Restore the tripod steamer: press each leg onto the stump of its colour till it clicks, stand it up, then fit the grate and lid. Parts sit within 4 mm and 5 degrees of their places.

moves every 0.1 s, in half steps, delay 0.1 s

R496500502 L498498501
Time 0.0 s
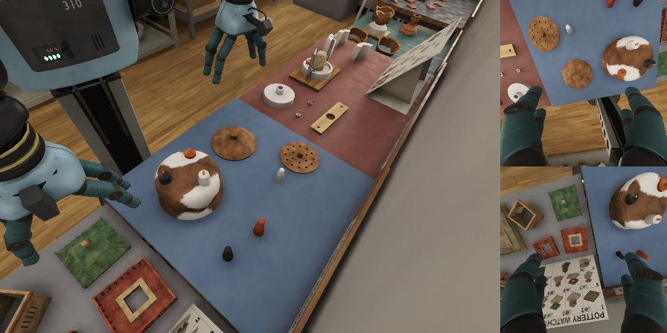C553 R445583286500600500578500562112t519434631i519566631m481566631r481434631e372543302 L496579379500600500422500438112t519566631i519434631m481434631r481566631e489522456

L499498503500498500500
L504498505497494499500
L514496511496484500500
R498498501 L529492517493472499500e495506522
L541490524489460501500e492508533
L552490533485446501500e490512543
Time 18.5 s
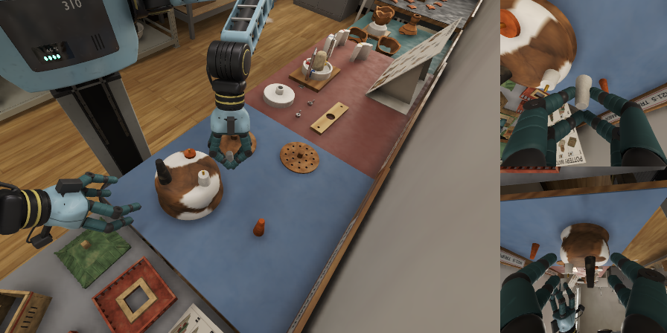C553 R437619311550571550428503569074t519455631i519545631m481545631r481455631e335568295 L493613336503593463600499507013t519513629i519484630m481496626r481505626e505548432

L420468473499514503500
L442484482499510503500
L463494489
L482500495500504500500
hold
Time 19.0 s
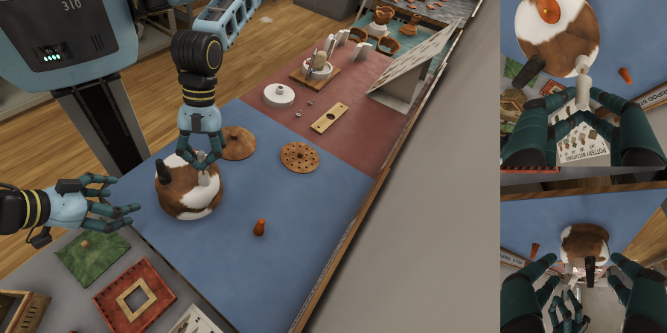C553 R437619311550571550428503569074t519455631i519545631m481545631r481455631e334568295 L479608331499593463600500498013t519513629i519484630m481496626r481505626e503544423

hold
hold
L499498503
hold
hold
L500498504
Lt500467479i500549453
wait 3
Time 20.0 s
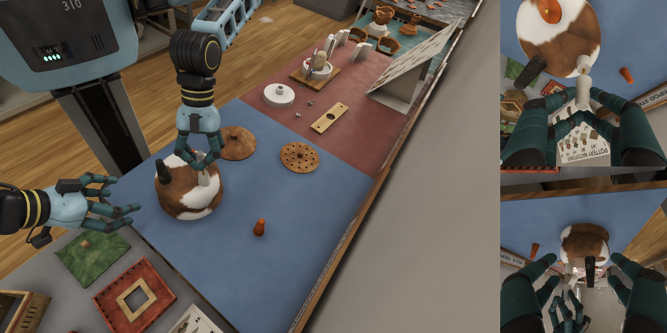C553 R437619311550571550428503569074t519455631i519545631m481545631r481455631e334568295 L478608331499593463600500497013t519513629i519484630m481496626r481505626e503544423

L501510502500500504500
L503520501497500508500
L504524503497500508500
L503524501498500505500
L501524502
L499524503
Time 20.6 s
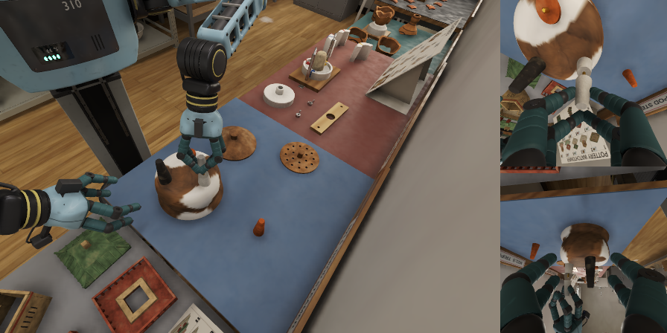C553 R437619311550571550428503569074t519455631i519545631m481545631r481455631e334568295 L479613331495593462600504497013t519513629i519484630m481496626r481505626e504547423

L499524503
L499524503
L498524501
L498522501
L498522501
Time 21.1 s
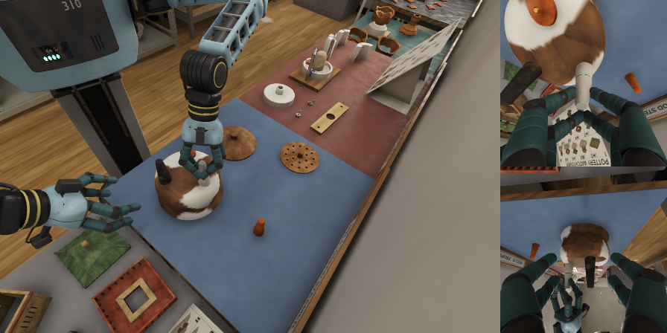C553 R437619311550571550428503569074t519455631i519545631m481545631r481455631e334568295 L479617331495592462600504497013t519513629i519484630m481496626r481505626e504549423

L500528500
L500530500501500502500t500466477i500549456
L500530500
hold
hold
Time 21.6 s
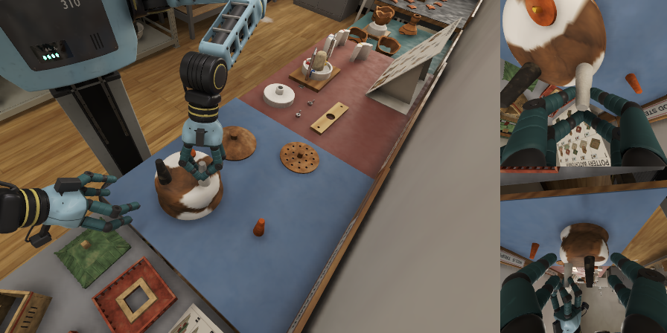C553 R437619312550571550428503569074t519455631i519545631m481545631r481455631e335568295 L479618331495593462600505497013t518513628i519484630m481496626r481505626e504549422

L500520500
L501510502
L501502502
L499494503e499492503
L499494503e499490503
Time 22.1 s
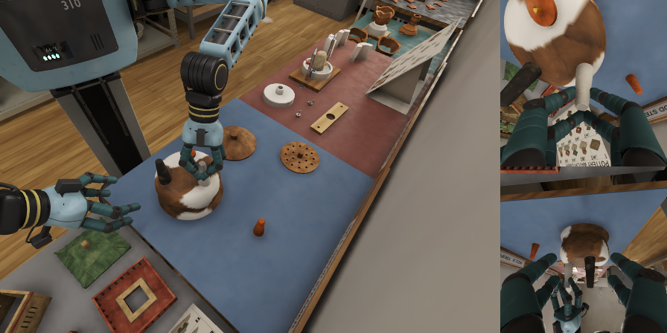C553 R437619311550571550428503569074t519455631i519545631m481545631r481455631e335568295 L479618331494593463600505497013t518513628i519484630m481496626r481505626e504549422

L499494503
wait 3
L499496503t500481491i500531483m500522486r500478486
L499498503t499500500i500499500m500499500r500499500
Lt500502500i500498500m500498500r500502500
L500496500t500504500i500496500m500496500r500504500
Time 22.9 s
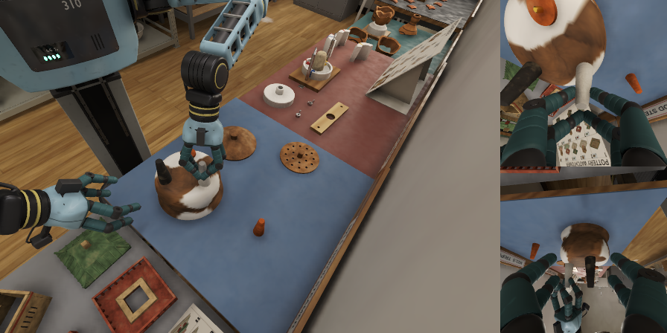C553 R437619311550571550428503569074t519455631i519545631m481545631r481455631e334568295 L479617331494592462600505497016t518515629i519482631m481494627r481506627e504548423

L499482494t500511501i500491500m500487502r500514502
L498468483t500513501i500489500m500484503r500516503
L510474453t500509501i500492500m500484503r500516503
L528492426499500498500t500504501i500496500m500489503r500511503
L561526416500500496500m500493502r500507502
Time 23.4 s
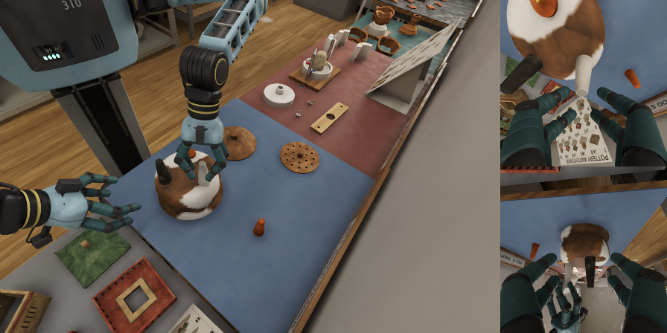C553 R437619311550571550428503569074t519455631i519545631m481545631r481455631e335568295 L480613326495593463600505497039t518527630i519472631m481478629r481522629e503547417

L591552426r500504501
L615570452499500494500m500497500r500503500
L626574476m500498500r500502500
L623568495496500493500
L608558507
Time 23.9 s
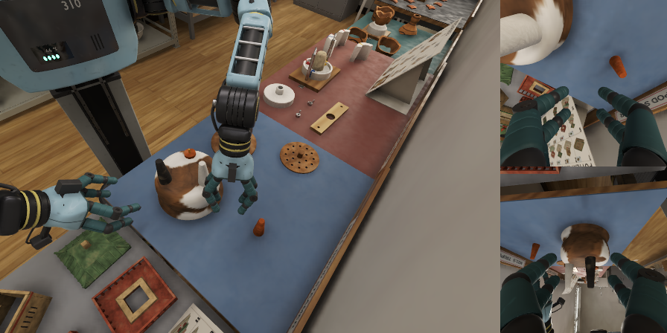C553 R437619311550571550428503569074t519455631i519545631m481545631r481455631e334568295 L498623313496593463600503497040t518528631i519472631m481472631r481527631e501556409

L584544512
L560532513500498496500
L534518510
hold
L504502505
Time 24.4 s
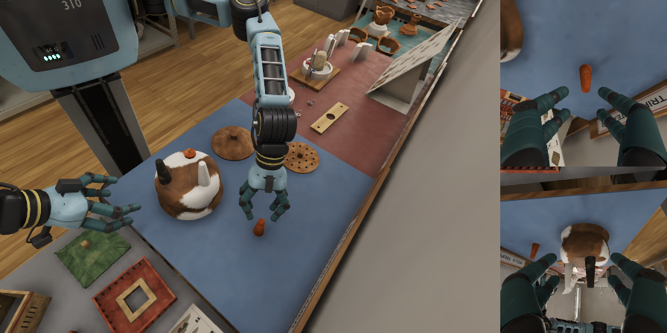C553 R437619311550571550428503569074t519455631i519545631m481545631r481455631e334568295 L516633315499593463600500497040t518528631i519472631m481472631r481528631e502563409

hold
hold
hold
L497520495
L497542486
L497562479
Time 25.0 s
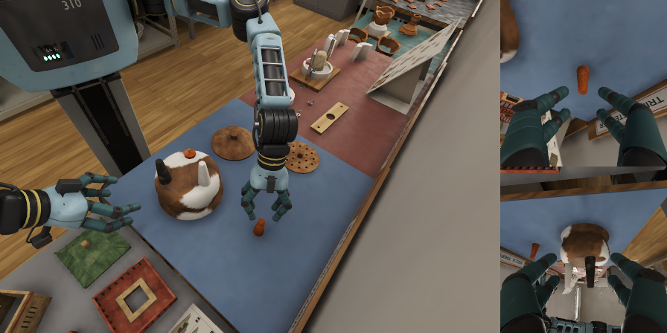C553 R437619311550571550428503569074t519455631i519545631m481545631r481455631e334568295 L517635314499593463600500497040t518528631i519472631m481472631r481528631e501564407

L497570475
L497566477
L497556479
L497538486
L497524490
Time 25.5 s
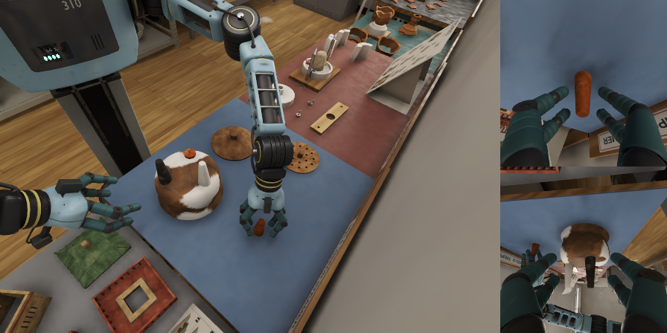C553 R437619311550571550428503569074t519455631i519545631m481545631r481455631e334568295 L516649309499593463600500497040t518528631i519472631m481472631r481528631e496573399

hold
L498504501
hold
hold
hold
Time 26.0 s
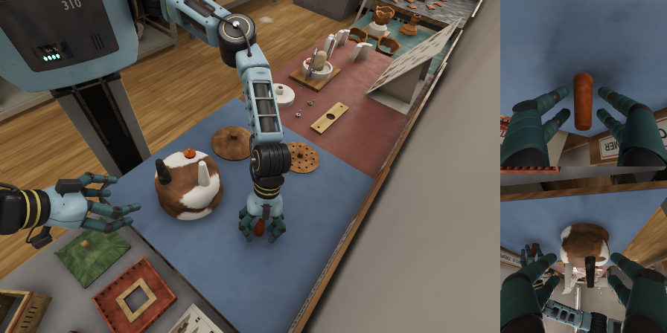C553 R437619311550571550428503569074t519455631i519545631m481545631r481455631e334568295 L516651308500593463600499497040t518528631i519472631m481472631r481528631e495574398

Lt500494500i500506500m500506500r500494500
Lt500488500i500512500m500512500r500488500
hold
Lt500489500i500512500m500512500r500488500
Lt500493497i500511496m500510496r500490496
Lt500479489i500534482m500530483r500470483
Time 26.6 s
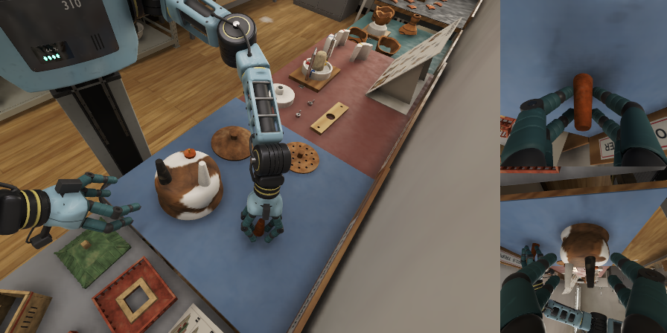C553 R437619311550571550428503569074t519455631i519545631m481545631r481455631e334568295 L516651308500593463600499497022t518518632i519480632m481485631r481515631e495574398

Lt501467477i500548461m500542464r500458464
Lt501464475i500550455m500538464r500462464
L497496504t500464476i500552454m500536466r500464466
L498480505
L499458512500502500500t499465477i500552453
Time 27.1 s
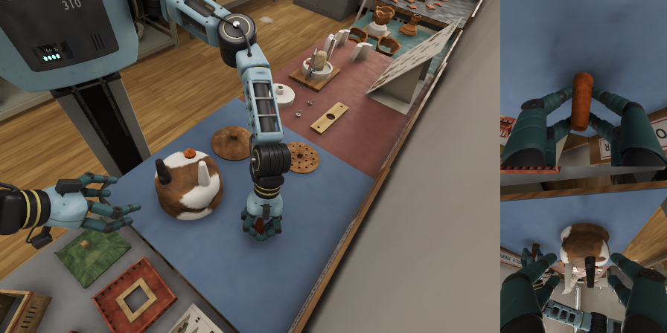C553 R437619311550571550428503569074t519455631i519545631m481545631r481455631e334568295 L516651308500593463600499497018t519515629i519481631m481495625r481504625e496574399

L497430526500506500500
L494410543500514500500e535442552
L485398565498522501500
L477396585501528502500
L463400596501530502500
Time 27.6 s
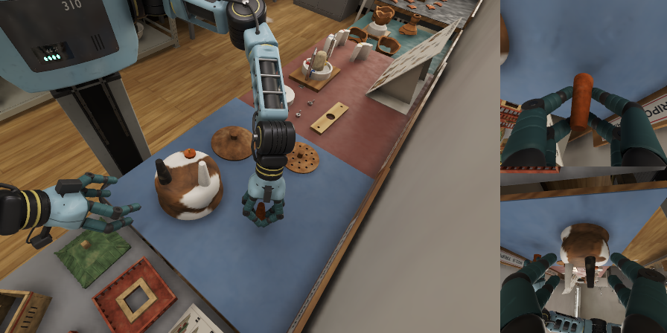C553 R437619311550571550428503569074t519455631i519545631m481545631r481455631e334568295 L515637314498593462600499491018t518515629i519481631m481495625r481504625e501565408

L450406603501532502500
L434416602501534502500
L422426599501534502500
L407436592503534501500
L395446585503534501500
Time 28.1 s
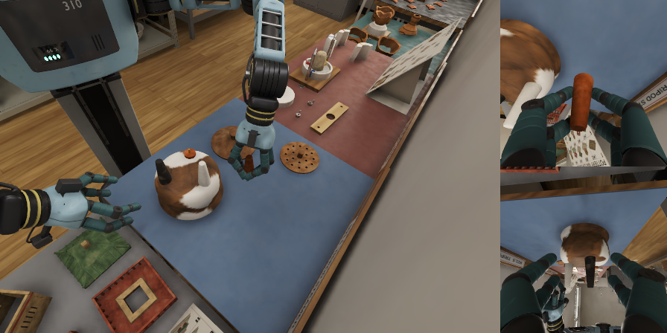C553 R437619311550571550428503569074t519455631i519545631m481545631r481455631e334568295 L504618335489592463595499468018t518515629i519481631m481495625r481504625e507556431

L383458575503534501500t501465478e498486555
L374470566501534502500e496488533
L373486554501534502500e497492513
L377502540501532502500e499496494
L400518527501526502500e500498482
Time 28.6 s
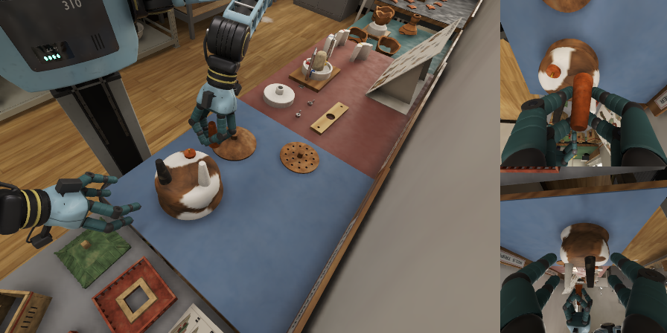C553 R437619311550571550428503569074t519455631i519545631m481545631r481455631e335568295 L477609351480593468583499445018t519515629i519481631m481495625r481504625e506553442

L423528516501522502500
L453528510
L474522506501510502500
Li500552451
hold
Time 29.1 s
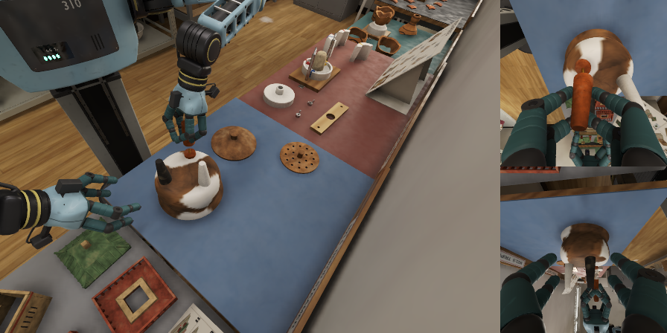C553 R437619311550571550428503569074t519455631i519545631m481545631r481455631e335568295 L464614353476593471576499435018t519515629i519481631m481495625r481504625e507553439

L498500501
hold
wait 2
L499508498504500503500
L500518496505500506500
L501522493506500508500t500466479
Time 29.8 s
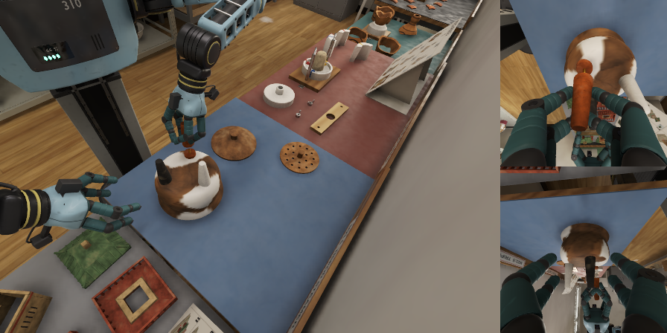C553 R437619311550571550428503569074t519455631i519545631m481545631r481455631e335568295 L464616353474593472575501434018t519515629i519481631m481495625r481504625e507554438

L500524496505500506500
L499522498
L499524503
L499524503
L499524503
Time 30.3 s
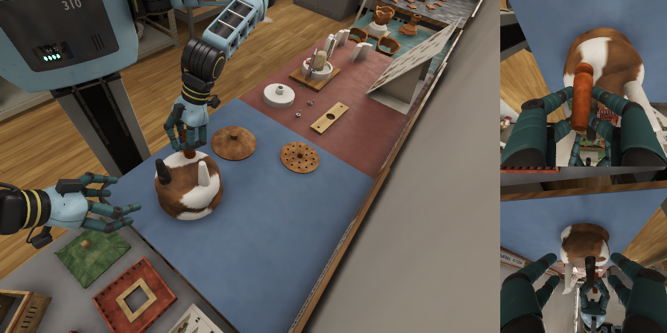C553 R437619311550571550428503569074t519455631i519545631m481545631r481455631e335568295 L464621352471592475575506434018t519516629i519481631m481495625r481504625e507556436

L498524501
L497522499
L497522499
L497526499
L497526499t500464476i500551454
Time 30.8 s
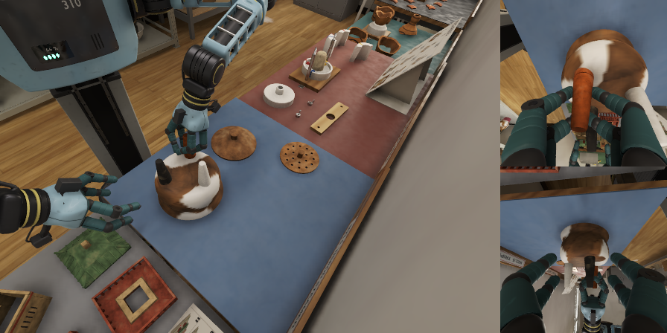C553 R437619312550571550428503569074t519455631i519545631m481545631r481455631e335568295 L464624352472593475575505434018t519516629i519481631m481495625r481504625e507557435

L496528497
hold
L496526500
L496518502
L496508502
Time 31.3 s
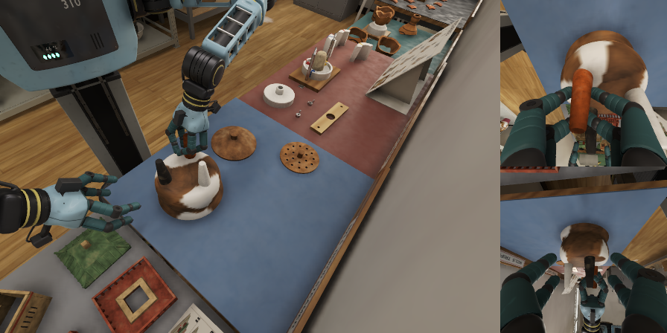C553 R437619312550571550428503569074t519455631i519545631m481545631r481455631e335568295 L464624352472593476575505434018t519514628i519480630m481495625r481504625e507557434

L496500502
L497492504
L497492504
hold
hold
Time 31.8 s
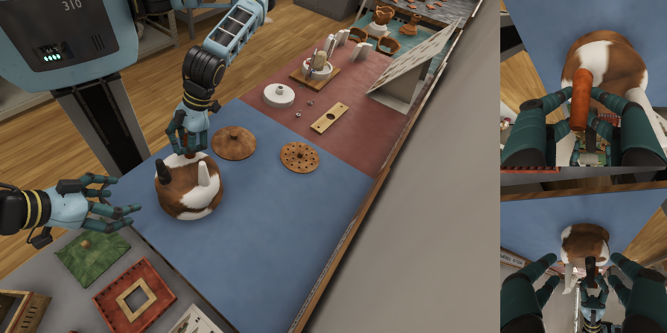C553 R437619311550571550428503569074t519455631i519545631m481545631r481455631e335568295 L464624352471593476575506434018t519514628i519480631m481495625r481504625e507557435

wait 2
L499496503t500473485i500544470m500530477r500471477
L499498503t500490496i500518494m500511494r500489494
Lt500501500i500499500m500499500r500501500
L499496503t500503500i500497500m500497500r500503500
L502482504t500504500i500495499m500496500r500504500
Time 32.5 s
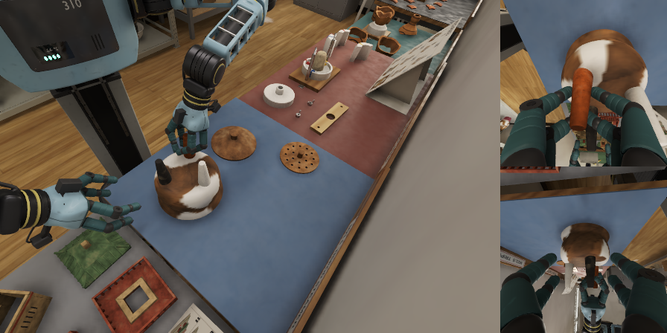C553 R437619311550571550428503569074t519455631i519545631m481545631r481455631e334568295 L464624352471592475575506434023t519517629i519478631m481493626r481507626e507557436

L509464509t500519501i500483499m500478503r500522503
L522442518495500503500t499528502i500475500m500467505r500534505
L539430530487500506500t499523501i500481500m500468504r500532504
L565436546479502512500t500513501m500478502r500522502
L587456560472502516500t500504500i500497500r500511500
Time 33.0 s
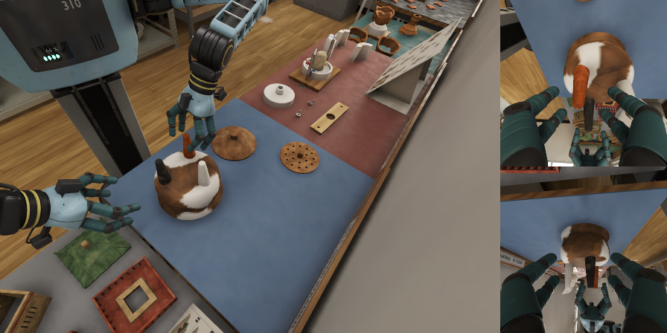C553 R437619311550571550428503569074t519455631i519545631m481545631r481455631e335568295 L470612356468590469575504434072t518544631i519456631m481461631r481539631e506557448

L604488567469504519500m500494500r500506500
L607514568469504519500
L597534561471502519500
L580542550476502514500
L555542535480502510500
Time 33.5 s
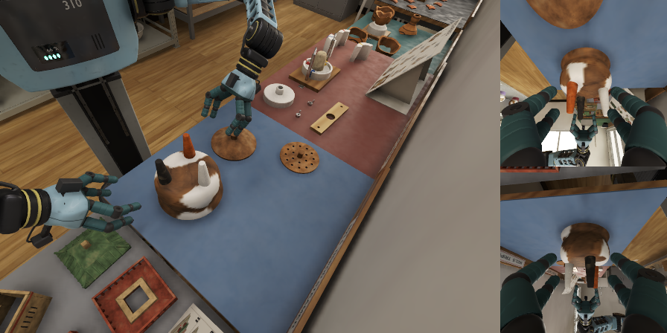C553 R437619311550571550428503569074t519455631i519545631m481545631r481455631e335568295 L491614370456575452573499432074t519545631i519455631m481455631r481545631e498565471

L533536522487502506500
L514524511493500504500
hold
L499504503
hold
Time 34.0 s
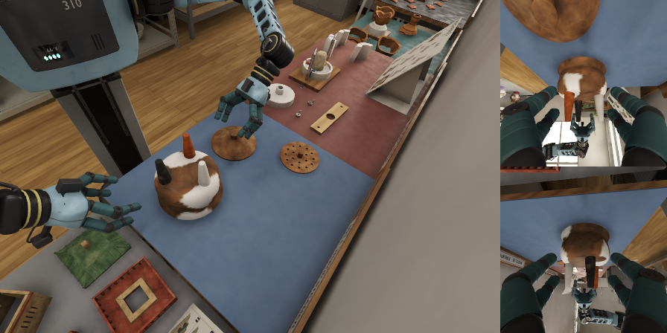C553 R437619311550571550428503569074t519455631i519545631m481545631r481455631e335568295 L495619372453571447573498432074t519545631i519455631m481455631r481545631e497566473

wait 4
L497498499
hold
L497498499
hold
hold
R500508504 L495508498
R504526509 L490526494
R512550514 L483550488
